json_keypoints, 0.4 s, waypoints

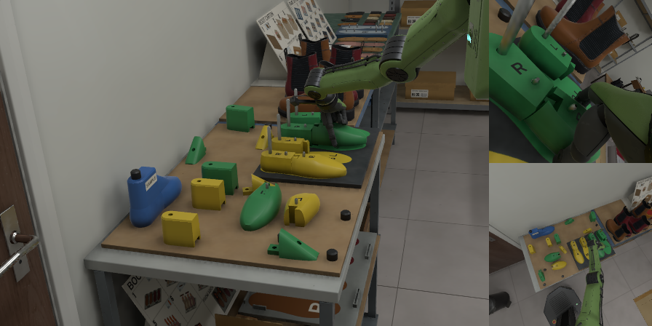R 356 -667 51, -23 6 -97, -18 -98 -2, 77, tips 15 2 125, 24 91 126, 6 96 125, -10 43 55. Base. Camera 354 1056 746, 15 -90 -41, -99 -13 -7
{"arm": {"points": [383.1, -673.3, 168.0, 364.3, -619.1, 52.1, 347.2, -714.1, 50.6], "thumb": [14.7, 1.9, 124.9], "index": [23.5, 90.9, 125.9], "middle": [6.2, 95.9, 125.3], "ring": [-10.0, 43.2, 55.2]}, "base": [0.0, 0.0, 0.000]}

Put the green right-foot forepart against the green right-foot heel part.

{"arm": {"points": [383.9, -673.3, 159.6, 363.8, -626.4, 43.5, 349.4, -707.0, 42.3], "thumb": [16.6, 50.8, 116.0], "index": [21.5, 66.7, 124.9], "middle": [6.0, 67.9, 121.4], "ring": [-9.9, 43.3, 55.2]}}
